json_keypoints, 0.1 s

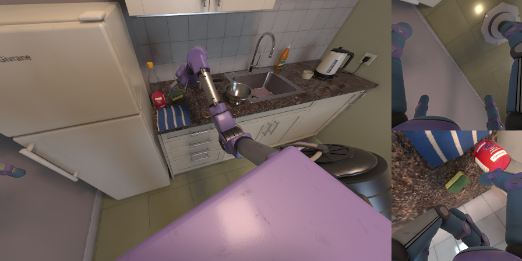R 789 -343 173, 58 7 -81, 80 10 59, 0, tips 0 35 115, 67 0 179, 0 -6 139, -67 0 179. L 444 406 289, 0 0 -100, 0 -100 0, 195, tips 0 110 179, 110 0 179, 0 -110 179, -110 0 179. Camera 88 -39 617, 57 -33 -75, -50 -87 0
{"right": {"points": [719.0, -351.5, 270.4, 780.9, -343.7, 167.4, 796.9, -341.8, 179.2], "thumb": [0.0, 35.2, 115.2], "index": [67.4, 0.0, 179.0], "middle": [0.0, -6.5, 139.1], "ring": [-67.4, 0.0, 179.0]}, "left": {"points": [444.0, 405.5, 409.1, 444.1, 297.8, 289.1, 444.0, 513.2, 289.1], "thumb": [0.0, 109.8, 178.8], "index": [109.9, 0.0, 178.8], "middle": [0.0, -109.9, 178.8], "ring": [-109.9, 0.0, 178.8]}}

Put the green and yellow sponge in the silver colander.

{"right": {"points": [728.2, -352.7, 263.9, 790.0, -345.1, 160.8, 806.1, -343.1, 172.6], "thumb": [0.0, 33.8, 121.3], "index": [67.3, 0.0, 178.7], "middle": [0.0, -12.8, 130.7], "ring": [-67.3, 0.0, 178.7]}, "left": {"points": [444.1, 405.5, 409.1, 444.2, 297.9, 289.1, 444.1, 513.3, 289.2]}}
